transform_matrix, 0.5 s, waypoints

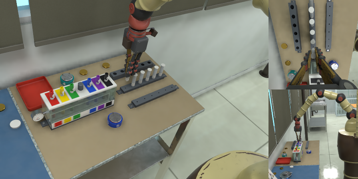R 681 19 117, 0 0 -100, -99 -16 0, 13. Camera 0 447 782, 59 -41 -69, -43 -89 16
matrix: 0.162 -0.987 0.003 0.681 -0.987 -0.162 0.003 0.019 -0.003 -0.003 -1.000 0.117; gripper: 0.013

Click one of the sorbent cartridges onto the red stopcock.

matrix: 0.162 -0.987 -0.003 0.673 -0.987 -0.162 0.004 0.055 -0.005 0.003 -1.000 0.216; gripper: 0.008
